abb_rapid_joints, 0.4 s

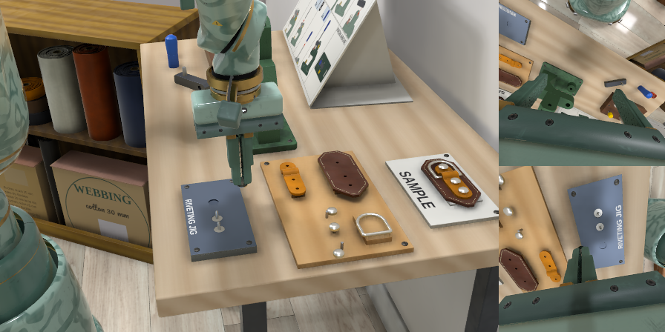R joints -47 129 20 122 98 -50 -2, 392 -326 54, 1 0 -100, -97 25 -1, 3. L joints 119 4 -101 97 -100 95 -119, 409 -51 233, 0 0 -100, 0 100 0, 110. Torso joints 278. Camera 124 -981 499, 34 78 -52, 91 -42 -4
T_ROB_R: MoveAbsJ [-47.3,128.5,19.6,121.9,97.5,-50.1,-1.7], vmax, fine, tool0;
T_ROB_R: g_MoveTo 2.7;
T_ROB_L: MoveAbsJ [119.4,3.7,-100.6,97.0,-99.9,94.6,-118.7], vmax, fine, tool0;
T_ROB_L: g_MoveTo 110.0;
Set_torso [277.7];

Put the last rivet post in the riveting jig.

T_ROB_R: MoveAbsJ [-51.5,130.4,20.4,128.1,86.2,-49.2,12.2], vmax, fine, tool0;
T_ROB_R: g_MoveTo 0.0;
T_ROB_L: MoveAbsJ [119.9,3.8,-100.3,97.2,-99.7,94.8,-118.7], vmax, fine, tool0;
Set_torso [275.0];
